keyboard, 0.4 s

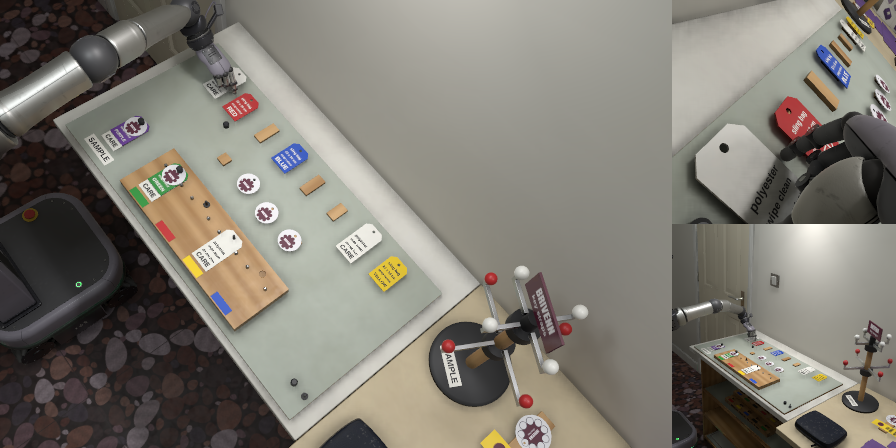R -135 1289 980, 9 99 5, 64 -2 -77, 43, tips 12 1 104, 13 77 106, 6 37 62, -8 34 55. Base. Camera 1314, 10 90 42, 99 -11 0

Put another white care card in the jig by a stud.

> x7 thumb 1 5 0 index 0 -4 0
